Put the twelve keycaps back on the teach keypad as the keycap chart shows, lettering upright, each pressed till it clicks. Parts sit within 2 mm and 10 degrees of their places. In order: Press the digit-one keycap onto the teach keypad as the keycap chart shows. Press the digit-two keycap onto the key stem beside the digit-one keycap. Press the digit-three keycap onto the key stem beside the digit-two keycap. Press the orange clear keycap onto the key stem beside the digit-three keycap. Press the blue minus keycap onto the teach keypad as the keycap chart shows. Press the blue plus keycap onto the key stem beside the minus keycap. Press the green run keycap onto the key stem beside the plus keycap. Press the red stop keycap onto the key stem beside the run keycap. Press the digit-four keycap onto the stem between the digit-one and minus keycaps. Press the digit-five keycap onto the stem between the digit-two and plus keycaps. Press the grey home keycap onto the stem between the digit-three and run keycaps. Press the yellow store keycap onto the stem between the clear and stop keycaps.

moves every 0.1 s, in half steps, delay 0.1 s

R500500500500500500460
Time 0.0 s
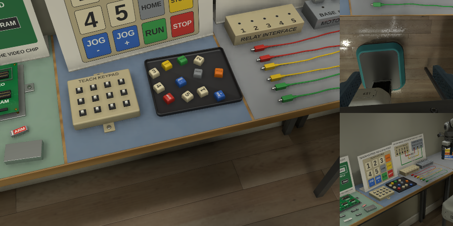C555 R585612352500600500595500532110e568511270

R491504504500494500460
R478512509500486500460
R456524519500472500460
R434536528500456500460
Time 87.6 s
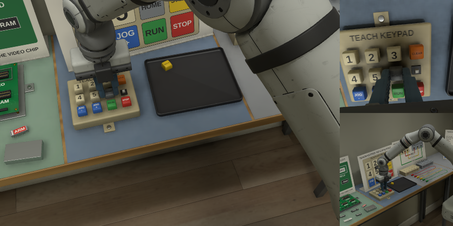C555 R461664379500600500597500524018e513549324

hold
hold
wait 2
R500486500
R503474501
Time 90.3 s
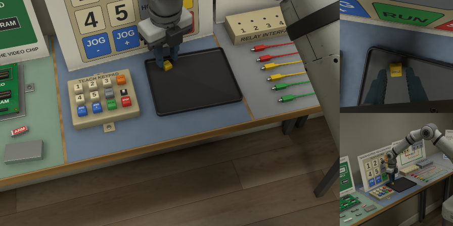C555 R493668405500600500584500554028e528553339

R500512500
hold
hold
hold
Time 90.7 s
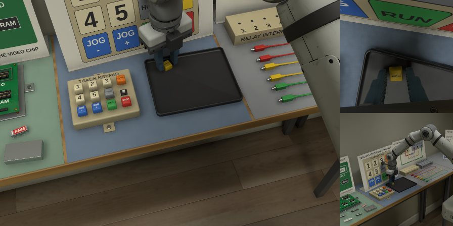C555 R493670405500600500584500554028e528554339

R499500498500500500471
hold
hold
hold
hold
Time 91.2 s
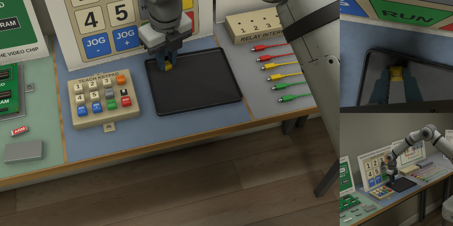C555 R493670404500600500584500554019e527554339

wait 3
R502482499
R500466500500498500500
R498466496500486500500
R493478494500468500500
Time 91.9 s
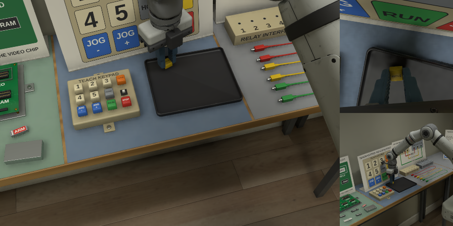C555 R493667404500600500584500554019e528552338

R486482486500442500500
R481476480500420500500
R476474473500400500500
R470476469500390500500
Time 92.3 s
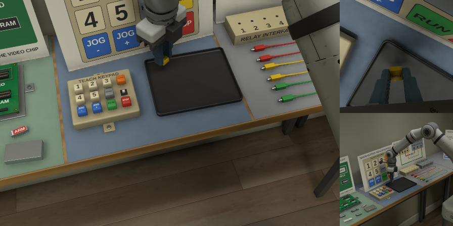C555 R490662401500600500552500585019e527548334

R466482466500386500500
R466486465500386500500
R466492465500384500500
R463494463500384500500
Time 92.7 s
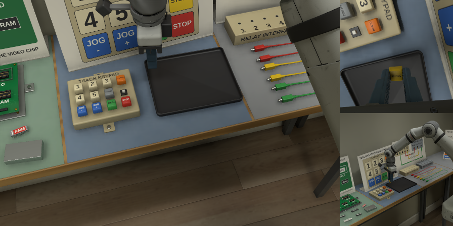C555 R483658395500600500476500597019e525546330

R463496463500384500500
R463496463500384500500
R466500465500384500500
R466502465500388500500
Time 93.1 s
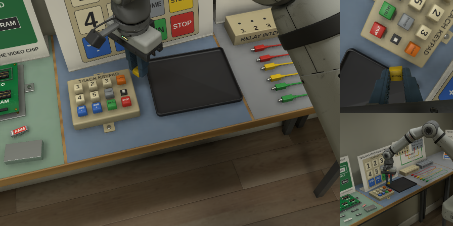C555 R476658388500600500413500550019e521544326

R469504467500400500500
R474506474500418500500
R484506483498442501500
R492504490498464501500
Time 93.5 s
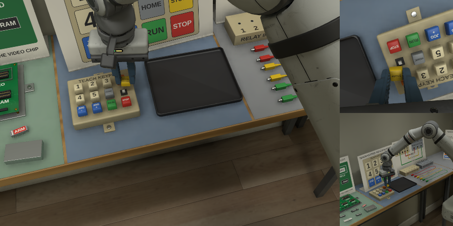C555 R470659382500600500401500487019e518544324

R496502495500482500500
hold
hold
hold
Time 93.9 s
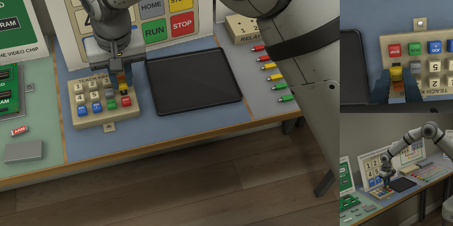C555 R469659381500600500403500475019e518545323

R500504496
R501510493
R501514493
R501516497
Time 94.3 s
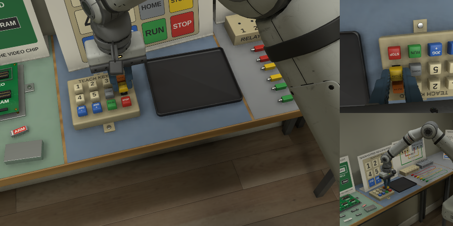C555 R469661380500600500403500475019e517545323

R500516500
R500514500
R500514500
R502516499
